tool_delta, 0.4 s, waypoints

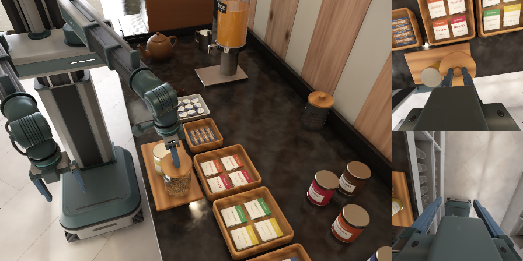R -359 669 448, 0 100 0, -95 0 -31, 80. L -63 668 561, 10 99 3, 24 1 -97, 23. Camera 828, 0 70 72, 100 0 0

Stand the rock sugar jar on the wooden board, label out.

R500500500 L500500500499500501531
